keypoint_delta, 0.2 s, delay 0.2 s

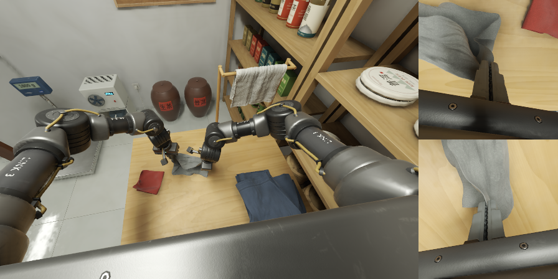R -23 722 369, -14 96 26, 8 -25 97, 2. L -200 712 398, 3 100 9, -100 3 8, 2. Base. Head -9 54. Camera 1624, 0 81 58, 100 0 0

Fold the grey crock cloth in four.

R508492505497499498498497507 L500500500495500500504500500 B500500500 E499500
